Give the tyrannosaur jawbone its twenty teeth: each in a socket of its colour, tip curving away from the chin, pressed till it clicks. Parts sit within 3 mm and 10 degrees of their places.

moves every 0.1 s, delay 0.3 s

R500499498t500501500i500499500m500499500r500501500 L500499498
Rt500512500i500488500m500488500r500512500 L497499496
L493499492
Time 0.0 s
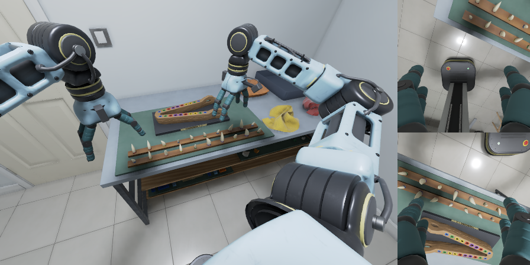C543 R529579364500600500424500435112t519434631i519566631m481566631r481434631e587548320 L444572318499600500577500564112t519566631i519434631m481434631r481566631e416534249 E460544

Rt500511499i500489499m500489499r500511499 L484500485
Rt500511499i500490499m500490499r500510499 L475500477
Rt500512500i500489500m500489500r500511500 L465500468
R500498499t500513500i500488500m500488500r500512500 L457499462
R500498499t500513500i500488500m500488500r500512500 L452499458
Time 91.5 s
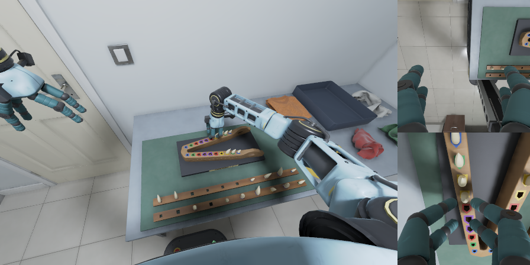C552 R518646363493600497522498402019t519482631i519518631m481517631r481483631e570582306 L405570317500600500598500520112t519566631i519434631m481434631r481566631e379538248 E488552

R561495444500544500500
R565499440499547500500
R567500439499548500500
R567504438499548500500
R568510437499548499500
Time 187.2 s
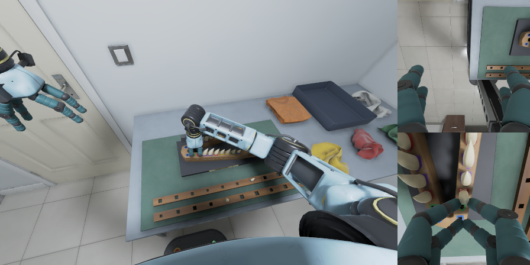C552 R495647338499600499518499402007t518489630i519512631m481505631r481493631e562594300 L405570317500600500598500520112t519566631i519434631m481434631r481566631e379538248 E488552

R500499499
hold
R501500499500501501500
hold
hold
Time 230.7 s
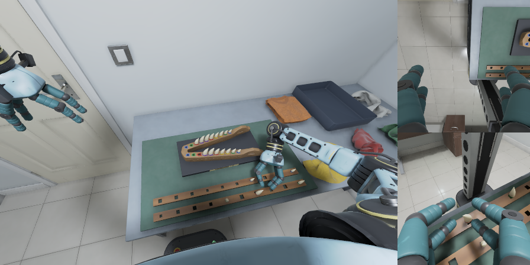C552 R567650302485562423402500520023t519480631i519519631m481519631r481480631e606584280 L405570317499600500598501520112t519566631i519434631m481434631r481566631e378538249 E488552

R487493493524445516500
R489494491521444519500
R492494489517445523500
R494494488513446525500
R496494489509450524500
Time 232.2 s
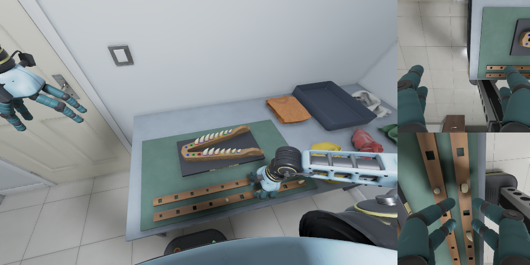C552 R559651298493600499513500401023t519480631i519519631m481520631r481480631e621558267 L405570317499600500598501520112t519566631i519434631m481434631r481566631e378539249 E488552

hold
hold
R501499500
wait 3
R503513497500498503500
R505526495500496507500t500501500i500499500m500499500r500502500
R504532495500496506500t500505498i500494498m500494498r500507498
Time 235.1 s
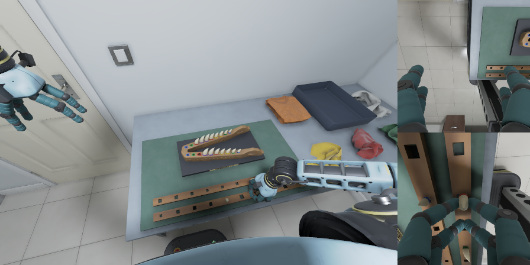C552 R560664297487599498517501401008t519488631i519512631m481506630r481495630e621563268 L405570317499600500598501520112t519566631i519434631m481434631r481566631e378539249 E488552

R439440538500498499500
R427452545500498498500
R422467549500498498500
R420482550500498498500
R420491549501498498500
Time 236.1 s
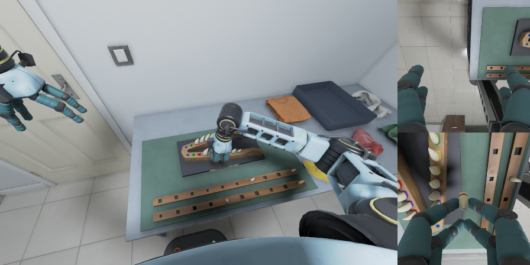C552 R514635326491600497521499402008t519488631i519512631m481506630r481495630e588587296 L405570317499600500598501520112t519566631i519434631m481434631r481566631e379538248 E488552

R491528506
R499518501
hold
hold
hold
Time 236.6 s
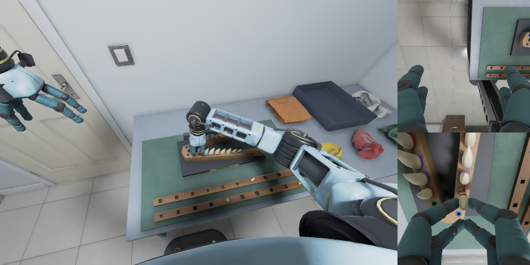C552 R496645337494600498522499402008t519488631i519512631m481506630r481495630e568590302 L405570317500600500598500520112t519566631i519434631m481434631r481566631e379538248 E488552

hold
R501500500499501502500
R501500501498502504500
R501501501
R501502500
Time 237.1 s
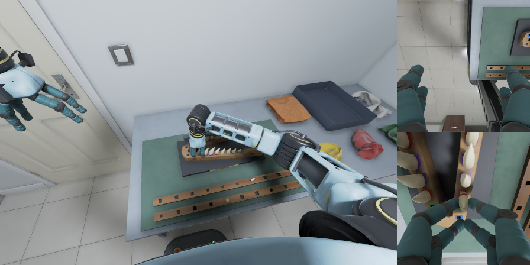C552 R496647338493600499522500402008t519488631i519512631m481506630r481495630e568590302 L405570317500600500598500520112t519566631i519434631m481434631r481566631e379538248 E488552

R501506499500501501500
R501508498
R501507499
hold
hold
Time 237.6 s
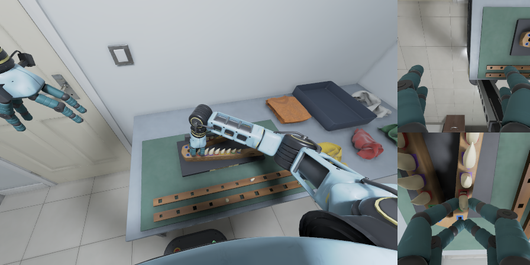C552 R496648338490599497520499402008t519488630i519512631m481506630r481495630e568591301 L405570317500600500598500520112t519566631i519434631m481434631r481566631e379538248 E488552

R500505499
hold
hold
R500503498
R500501499
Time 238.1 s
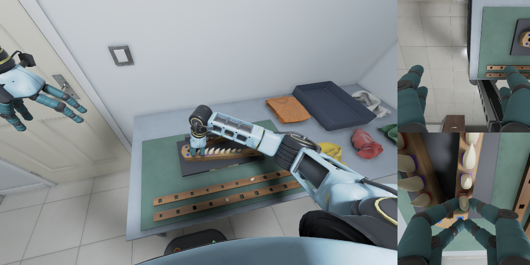C552 R496649339490599497520500402008t519489630i519512630m481506630r481495630e568591302 L405570317499600500598500520112t519566631i519434631m481434631r481566631e379539249 E488552

R500499499
R501498499
R501498498
hold
hold
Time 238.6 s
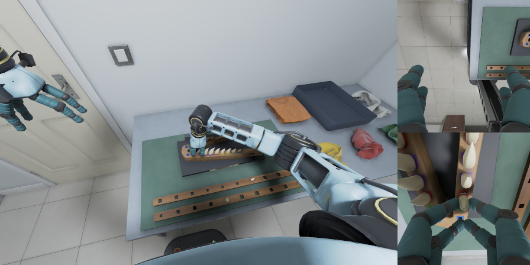C552 R496648338490599497520499402008t519488630i519512630m481506630r481495630e568591301 L405570317500600500598500520112t519566631i519434631m481434631r481566631e379538249 E488552

R501499499
hold
hold
R501499501499503501500
R502499502497506501500
hold
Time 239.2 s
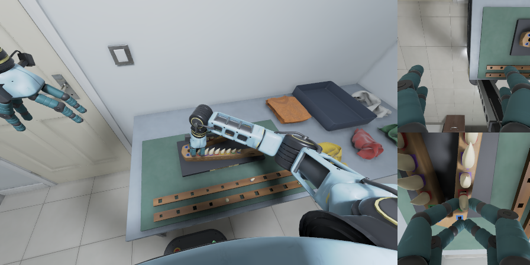C552 R496648338489599497520499402008t519488630i519513630m481506630r481495630e569591301 L405570317500600500598500520112t519566631i519434631m481434631r481566631e379538248 E488552

R502500500
R501502499500501500500
R501503499
R501504499
R501504499
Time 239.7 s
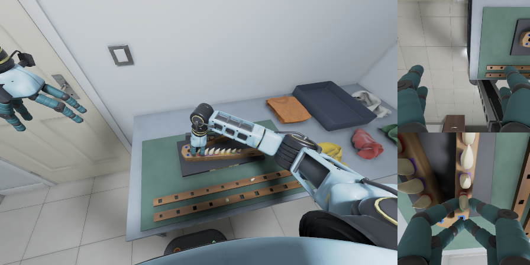C552 R496648339488599495514497401008t519488630i519513630m481506630r481495630e568591301 L405570317500600500598500520112t519566631i519434631m481434631r481566631e379538248 E488552

hold
hold
hold
hold
R501504500t500515494i501475487m500478487r500523486
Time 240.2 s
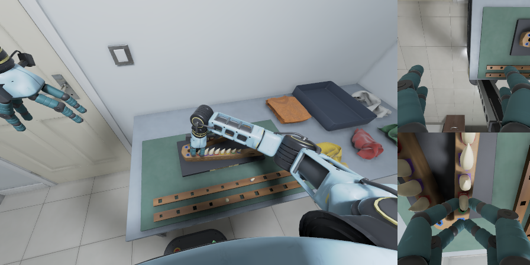C552 R496650338488599495514497401008t519488630i519513630m481506630r481495630e568592301 L405570317500600500598500520112t519566631i519434631m481434631r481566631e379538248 E488552

R501508500t500520490i501467480m500471480r500530479
R501512499t500521489i501467479m500470479r500530478
R501513499i501467479r500530478
R501514499
R501517499
R501516500
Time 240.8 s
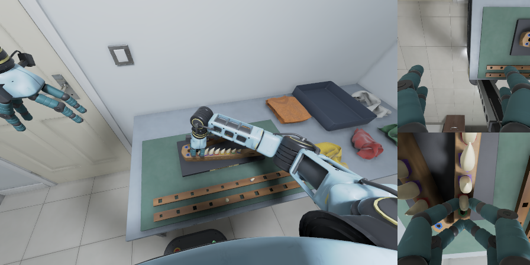C552 R496652339489599495514497401007t519489630i519512630m481506630r481496630e568592301 L405570317500600500598500520112t519566631i519434631m481434631r481566631e379539249 E488552

R501514500
R501507499i500468481
R501499499
R501497499
R501497499
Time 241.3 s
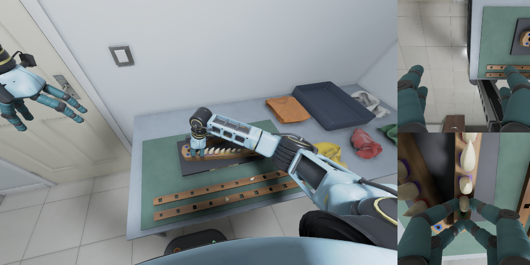C551 R496653340490599496514497401007t519490629i519512629m481506630r481496630e566592302 L404570317500600500598500520112t519566631i519434631m481434631r481566631e379539251 E488552

hold
hold
R501498499
hold
hold
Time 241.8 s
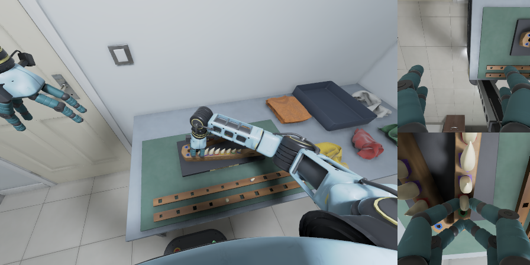C552 R496652339489599495514497401007t519489629i519512630m481506630r481496630e568592300 L405570317500600500598500520112t519566631i519434631m481434631r481566631e379538249 E488552

Rt500511495i500482492m500484491r500516491
R501499499t500499500i500499500m500501500r500501500
Rt500498500i500502500m500502500r500498500
Rt500497500i500503500m500502500r500497500
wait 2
R501494499t500497500i500503500m500509500r500489500
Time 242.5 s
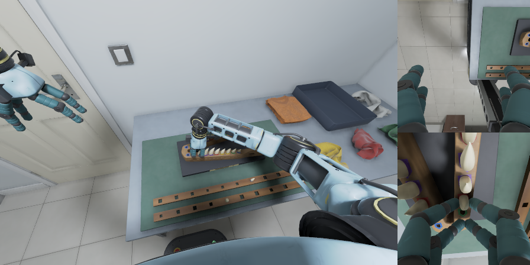C552 R496651339488599495514497401012t519487630i519515631m481509631r481494631e568592300 L405570317500600500598500520112t519566631i519434631m481434631r481566631e379538248 E488552

R501482499t500496501m500510500r500489500
R502468498500502500500r500490500
R503457496500504500500t500498501
R510460485500514500500i500501500
R521473470500529499500t500499500
R533487454500545498500
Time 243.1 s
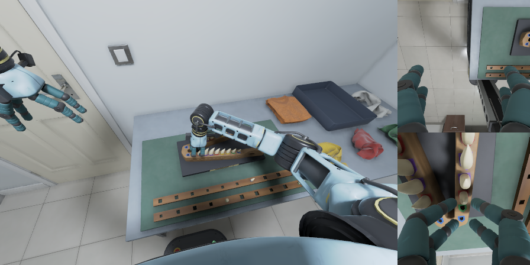C552 R496646338488599495513497401020t519482631i519518631m481517631r481483631e569591301 L405570317500600500598500520112t519566631i519434631m481434631r481566631e379538248 E488552

R542496443500556498500
R547503437500561497500t500502499i500497499m500497499r500503499
R549510434499563497500t500507498i500489497m500490497r500510497
R549522435498562497500t500503499i500495499m500496499r500505499
R547536438498559498500t500508498i500488496m500488496r500512496
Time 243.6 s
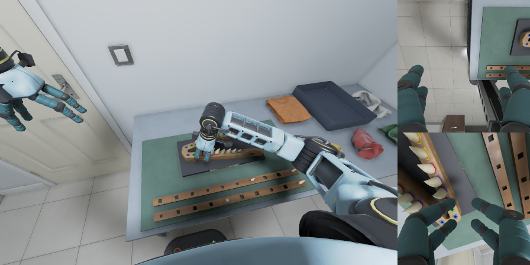C552 R506635325489599502467498405022t519481631i519519631m481519631r481481631e582591296 L405570317500600500598500520112t519566631i519434631m481434631r481566631e379538248 E488552

R539541449498547498500t500497502i500505502m500505502r500495502
R525536466499531499500
R513524482499515499500
R505513493
Rt500499500
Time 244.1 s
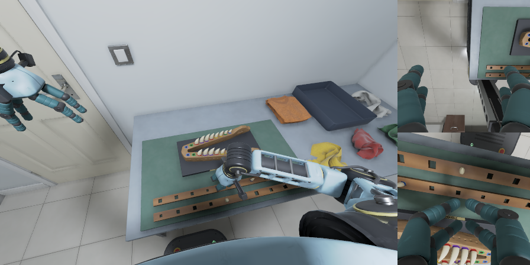C552 R526646299497600508406499466006t519488629i519510628m481510628r481490628e601594276 L405570317500600500598500520112t519566631i519434631m481434631r481566631e379539249 E488552

hold
hold
R500513497500499500500
R499527497500498500500t500501500i500499500m500499500r500501500
R499533497t500505498i500494498m500494498r500506498
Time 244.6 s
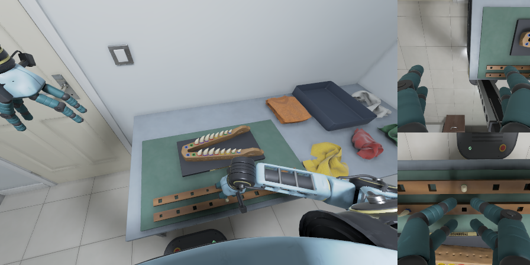C552 R529652295498600507402500479019t519482631i519517631m481518631r481482631e604594271 L405570317500600500598500520112t519566631i519434631m481434631r481566631e379539249 E488552

R500529498t500501500i500499500m500499500r500501500
R500520499t500504498i500494498m500495498r500506498
R501513499t500503501i500497501m500497501r500503501
hold
Rt500502501i500498501m500498501r500502501
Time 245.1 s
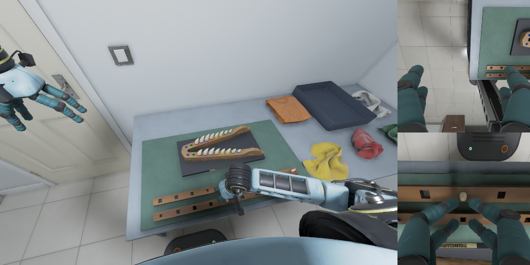C552 R528662294498600507403500477013t519485630i519514630m481515630r481485630e602597270 L405570317499600500598501520112t519566631i519434631m481434631r481566631e379538249 E488552

R500501499t500499500i500501500m500496500r500504500
Rm500496500r500505500
Rm500496500
Ri500501500m500496500r500504500
Rm500496500r500504500
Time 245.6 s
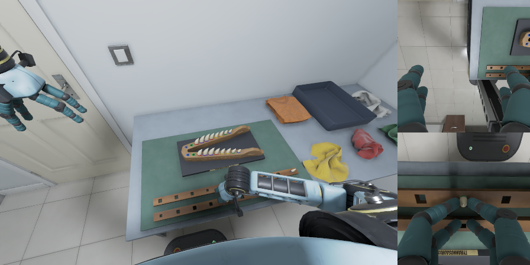C552 R529665294498600507403500477008t519488631i519512631m481512631r481489631e602597269 L405570317499600500598501520112t519566631i519434631m481434631r481566631e379539249 E488552

Rt500503499i500496499m500497499r500504499
Rt500507497i500489496m500491495r500510495
Rt500504500i500496500m500497500r500502500
Rt500501499i500498499m500496498r500504498
Rt500505498i500492496m500490495r500510495
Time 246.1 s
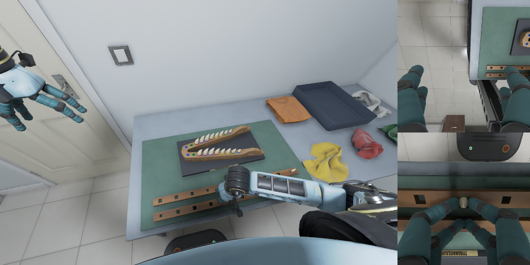C552 R528666294498600507403500477010t519487631i519513631m481507631r481494631e602598269 L405570317499600500598501520112t519566631i519434631m481434631r481566631e379538249 E488552

Rt500509496i500485493m500484492r500517492
R501498499m500484492r500516491
R501490499r500516492
R499478501500499500500
R493461509500493500500
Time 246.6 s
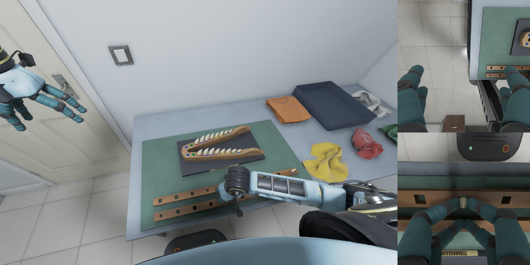C552 R528665294498600507403500477006t519489630i519511630m481506631r481495631e602598269 L405570317499600500598501520112t519566631i519434631m481434631r481566631e379538249 E488552

R484448520500485500500
R470440539500471500500e473497543
R458440554500458500500
R450451565500449500500
R447466568500446500500
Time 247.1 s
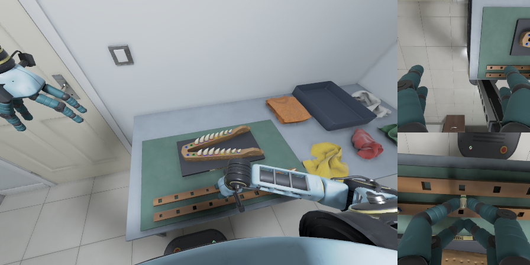C552 R526654297498600507405500470005t519489630i519510630m481506631r481495631e601596273 L405570317499600500598501520112t519566631i519434631m481434631r481566631e378539249 E488552

R447482567500445500500
R448492566500445500500
R451499565501446501500
R454505562501448501500
R464517551502458501500
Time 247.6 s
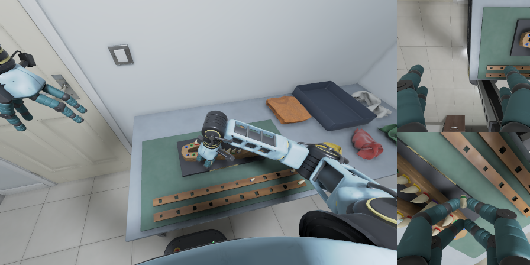C552 R506636324495600503448499415005t519489630i519510630m481506631r481495631e580593296 L405570317499600500598501520112t519566631i519434631m481434631r481566631e379539248 E488552

R475529536502469501500
R488533520502483501500
R497529508
R501519501
hold
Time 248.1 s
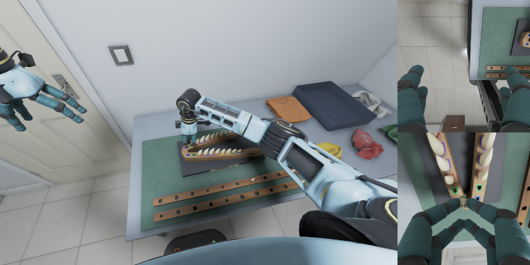C552 R487640348494600497516498401005t519489630i519510630m481506631r481495631e555584307 L405570317499600500598501520112t519566631i519434631m481434631r481566631e379538248 E488552

R502503499
hold
hold
hold
hold
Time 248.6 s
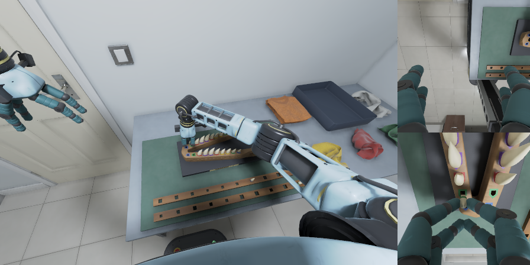C552 R486647351494600498522500403005t519489630i519510630m481506631r481495631e551585306 L405570317500600500598500520112t519566631i519434631m481434631r481566631e379539248 E488552

hold
hold
R502499499
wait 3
R503501499
R504502500
R503503500
R502503500
R501505499
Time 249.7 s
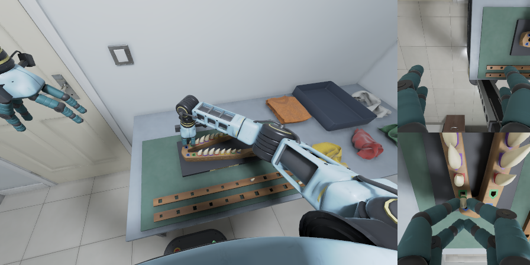C552 R486647351493600498522500402005t519489630i519510630m481506631r481495631e552585306 L405570317500600500598500520112t519566631i519434631m481434631r481566631e379539248 E488552

R501507499
R501506499
hold
hold
hold
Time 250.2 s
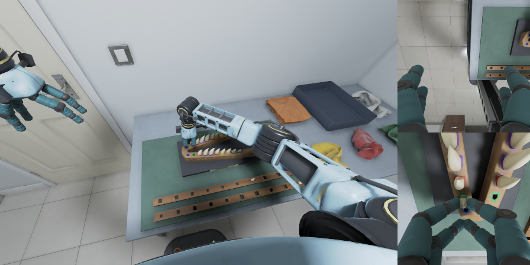C552 R487650351494600498522500402005t519489630i519510630m481506631r481495631e552586306 L405570317500600500598500520112t519566631i519434631m481434631r481566631e379539248 E488552

R502503499t500511495i500483492m500481490r500519489
R502507499t500518491i500473485m500472482r500528481
R501511499t500520489i500471481m500469478r500531477
R501512499i500471481
R501514498
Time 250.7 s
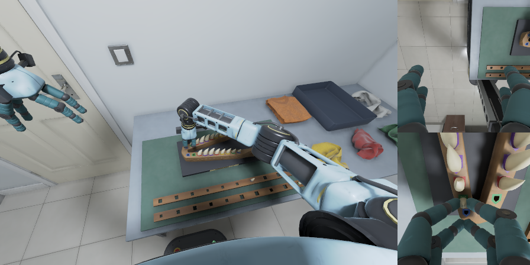C552 R487651351493600499522500402005t519489630i519510630m481506630r481495631e551586305 L405570317500600500598500520112t519566631i519434631m481434631r481566631e379539248 E488552

R501517499r500531478
R501516499i500471482m500469478
R502513499
R502506499
R502498499
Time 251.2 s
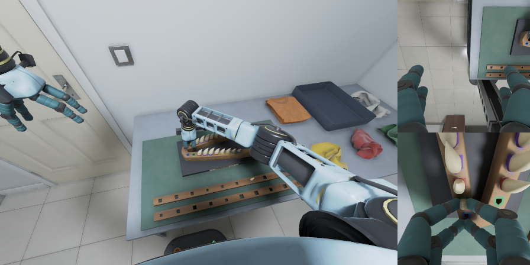C551 R487653352494600499522501402003t519490629i519509629m481505630r481496630e550586306 L405570317499600500598500520112t519566631i519434631m481434631r481566631e379539250 E488552

R501496499
hold
R501497498
hold
hold
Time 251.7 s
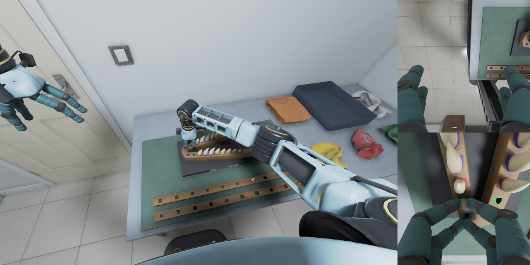C552 R487652351494600499522500402004t519490629i519510629m481505630r481496630e550586305 L405570317500600500598500520112t519566631i519434631m481434631r481566631e379539249 E488552

hold
Rt500515493i500477487m500476485r500525485
Rt500505498i500492497m500491496r500509496
Rt500499500i500501500m500501500r500499500
R501499499t500498500i500502500m500502500r500498500
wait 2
R502498499t500496500i500504500m500506500r500494500
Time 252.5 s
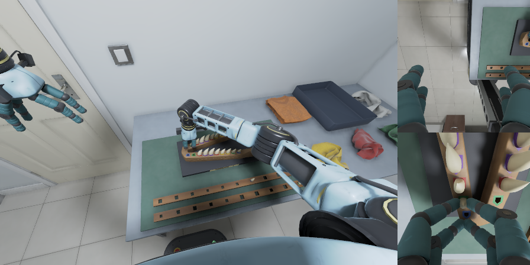C552 R487652351493600498522500402006t519488630i519511630m481506631r481494631e551586305 L405570316500600500598500520112t519566631i519434631m481434631r481566631e379538248 E488552

R503487498t500493501i500505501m500509500r500490500
R506475497t500495501m500509500
R517462494t500499501
R530457490r500497500
R549465484e554499496
R565479478i500501500
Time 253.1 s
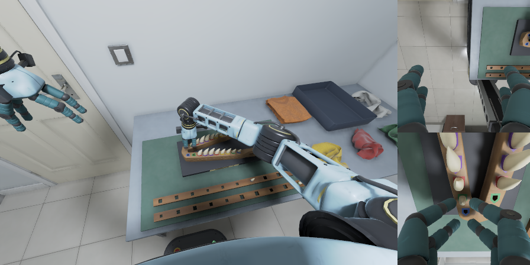C552 R487650351493600499522500402017t519482630i519515630m481514631r481487631e553585306 L405570317500600500598500520112t519566631i519434631m481434631r481566631e379539248 E488552

R578492473499500500500
R585498471
R588500469
R589500469
R589500469
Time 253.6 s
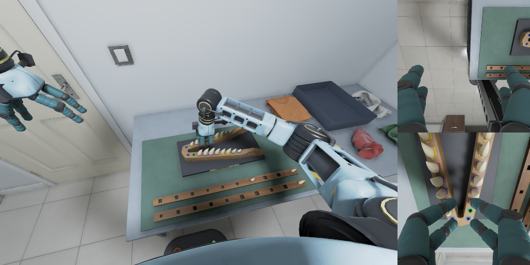C552 R508636344493600500522501402019t519482631i519517631m481518631r481482631e577584303 L405570317500600500598500520112t519566631i519434631m481434631r481566631e379538248 E488552

R588500469
R588500468
R588499468
R589499469
R588500469
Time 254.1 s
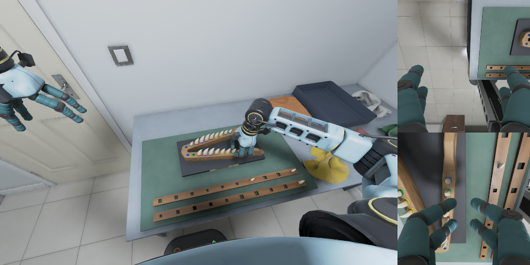C552 R546636331492600499522501402019t519482631i519518631m481518631r481482631e610574284 L405570317500600500598500520112t519566631i519434631m481434631r481566631e378539249 E488552

R587505470
R585513470
R577527473
R565538477500501499500
R547538483
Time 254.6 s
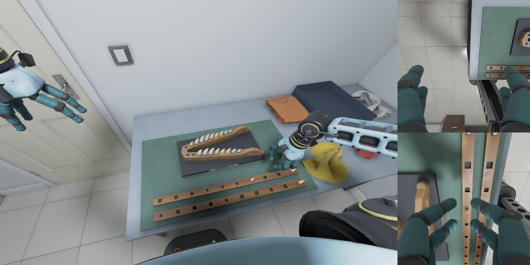C552 R583637318492600499522500402019t519482631i519518631m481518631r481482631e623544262 L404570317500600500598500520112t519566631i519434631m481434631r481566631e378539249 E488552

R531530488
R516518493
hold
hold
hold
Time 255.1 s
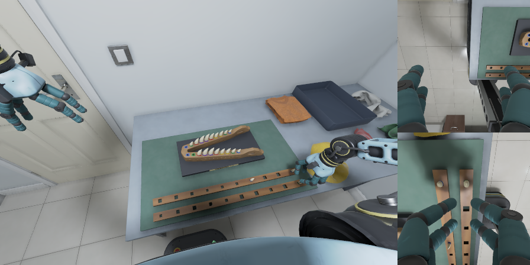C552 R608649309492600499521500402019t519482631i519518631m481518631r481482631e623539259 L404570317499600500598501520112t519566631i519434631m481434631r481566631e378539249 E488552

hold
hold
hold
R498499500
hold
hold
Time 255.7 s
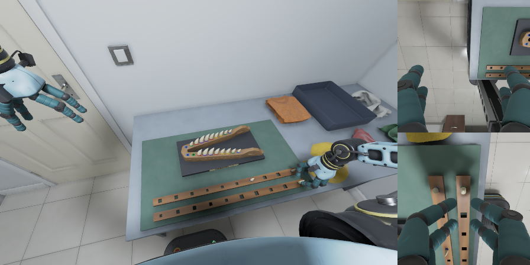C552 R611653308493600499521500402019t519482631i519518631m481518631r481482631e623540259 L404570317499600500598501520112t519566631i519434631m481434631r481566631e378539249 E488552

R499499499
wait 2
R500513499498500503500
R501526499497500506500r500501500
R501532499t500503499i500495499m500495499r500506498
R501528499t500499500i500501500m500500501r500501500
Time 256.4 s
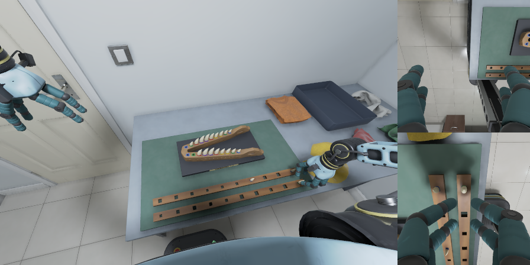C552 R611652308493600499521500402019t519482631i519518631m481518631r481482631e623540259 L404570317499600500598501520112t519566631i519434631m481434631r481566631e378539249 E488552

R499519498t500504499i500494498m500494498r500506498
R499512498500500500500t500503501i500497501m500497501r500503501
R499506498m500496501r500503501
Rt500503501i500498501m500497501r500503501
Rt500505500i500496500m500495500r500504500
